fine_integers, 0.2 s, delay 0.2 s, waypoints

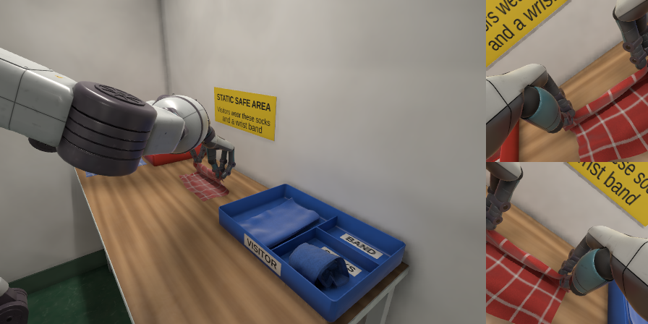R 773 -101 79, 0 0 -100, 100 7 0, 0, tips 22 48 153, 32 64 155, 5 58 153. L 776 86 80, -1 0 -100, -100 9 1, 0, tips 20 -50 153, 30 -59 154, 5 -62 154. Base. Camera 294 -886 477, 56 75 -36, 80 -59 1
77294,-10089,7876,-21459,-22944,-25,0,2215,4805,15326,3166,6422,15539,503,5834,15339,77573,8617,8000,21191,-23088,-13,0,1968,-4966,15294,2993,-5929,15379,491,-6189,15406,0,0,0

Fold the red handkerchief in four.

74888,-10105,6018,-21437,-22911,50,0,2559,7972,13875,2806,4092,14445,667,5012,14855,75201,8511,6202,21313,-23052,-83,0,2514,-8125,13870,2826,-3941,14396,656,-5177,14853,14,10,2
